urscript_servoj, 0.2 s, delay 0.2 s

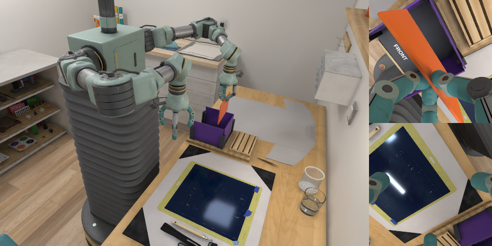R joints 102 34 -95 124 131 -104 9, 394 -117 1079, 0 0 -100, -38 92 0, 99, tips 0 -58 147, 50 28 147, -50 29 147. L joints 102 57 -109 109 121 -95 -102, 464 318 1017, 1 1 -100, 100 -2 1, 0, tips 0 9 146, 4 -5 146, -6 -5 145. Torso joints 444. Base. Camera 725 -817 1616, -32 77 -56, 91 42 5
servoj([1.7727, 0.5931, -1.6530, 2.1590, 2.2919, -1.8163, 0.1593]) # right
rq_move(77) # right
set_thumb([0.000, -0.058, 0.147]) # right
set_index([0.050, 0.028, 0.147]) # right
set_middle([-0.050, 0.029, 0.147]) # right
servoj([1.7792, 0.9951, -1.9057, 1.9020, 2.1104, -1.6538, -1.7758]) # left
rq_move(255) # left
set_thumb([0.000, 0.009, 0.146]) # left
set_index([0.004, -0.005, 0.146]) # left
set_middle([-0.006, -0.005, 0.145]) # left
set_torso([0.444])
set_base([0.000, 0.000, 0.0000])

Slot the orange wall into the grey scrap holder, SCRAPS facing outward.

servoj([1.7531, 0.5925, -1.6570, 2.1606, 2.2681, -1.8117, 0.1604]) # right
rq_move(76) # right
set_index([0.050, 0.029, 0.147]) # right
servoj([1.8076, 1.1855, -1.9528, 2.2845, 2.0289, -1.6690, -1.5682]) # left
rq_move(180) # left
set_thumb([0.000, -0.022, 0.123]) # left
set_index([-0.029, 0.017, 0.109]) # left
set_middle([0.027, 0.016, 0.111]) # left
set_torso([0.452])
set_base([0.000, 0.000, 0.0002])
